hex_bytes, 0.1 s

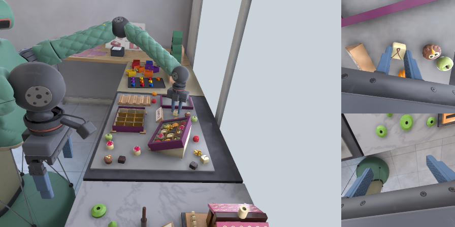R -222 376 346, 0 100 0, 6 0 -100, 110. L 81 568 1011, 0 100 0, 92 0 -40, 26. Base. Camera 1428, 5 50 86, 100 -9 0

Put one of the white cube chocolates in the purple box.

80080080080080080000074177A74C7EA7FF8E9C3D800800800
